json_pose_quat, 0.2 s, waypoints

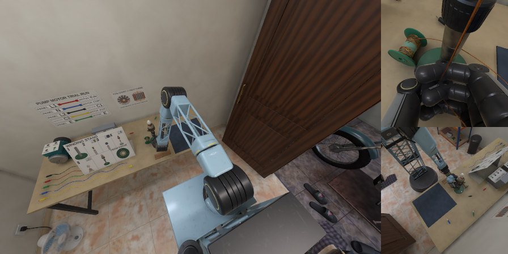R 771 190 26, 74 8 -67, 20 -98 10, 0, tips 0 9 157, 30 -25 123, 0 -18 118, -30 -25 119. Base. Camera 9 172 1092, 57 -26 -78, -42 -91 0
{"arm": {"position": [0.771, 0.190, 0.026], "rotation": [0.003, 0.906, 0.110, 0.409], "gripper": 0.000, "thumb": [0.000, 0.009, 0.157], "index": [0.030, -0.025, 0.123], "middle": [0.000, -0.018, 0.118], "ring": [-0.030, -0.025, 0.119]}, "base": [0.000, 0.000, 0.000]}

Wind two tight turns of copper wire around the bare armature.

{"arm": {"position": [0.775, 0.179, 0.025], "rotation": [0.012, 0.886, 0.193, 0.421], "thumb": [0.000, 0.018, 0.149], "middle": [0.000, -0.023, 0.117]}}
